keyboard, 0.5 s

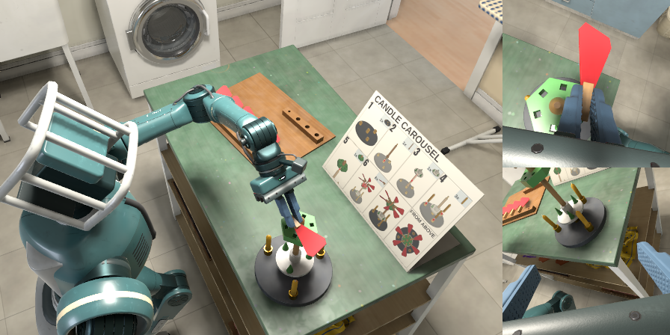R 13 965 296, 37 50 78, 76 31 -56, 110. L 93 890 582, 37 77 -51, -81 0 -59, 11. Base. Camera 1180, 0 77 64, 100 0 0

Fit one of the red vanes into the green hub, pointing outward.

L> d39 f18 s10 x10
